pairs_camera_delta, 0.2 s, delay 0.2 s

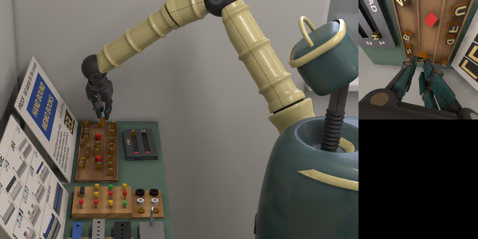R -267 -31 2126, 3 59 80, -98 -16 15, 16. Base. Camera 997, 5 -90 -43

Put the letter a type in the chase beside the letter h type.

position x=+39 y=+5 z=-16 rotation rx=-0.6 ry=+38.6 rz=+21.4 grip=-16 | base forward=+0 left=+0 turn_left=+0.0
